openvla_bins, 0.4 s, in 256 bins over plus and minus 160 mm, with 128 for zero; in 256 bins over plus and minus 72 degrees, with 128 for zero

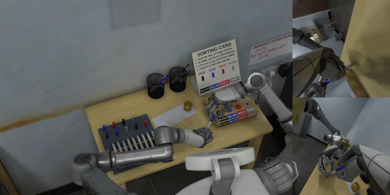R 291 77 1819, -29 73 63, -94 -8 -34, 17, tips 16 33 135, 26 67 135, 7 67 136, -11 43 71. L 256 146 1871, 52 -41 75, -79 -56 24, 4, tips 17 -43 133, 25 -64 136, 7 -63 134, -11 -40 65. Base. Camera 1602, -3 -63 -77

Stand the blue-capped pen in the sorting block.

128 128 128 128 128 128 24 129 132 128 128 125 128 128 124 128 128 128 128 128 128 128 128 128 128 0 125 144 136 129 118 132 129 122 132 128 128 128 128 128 128
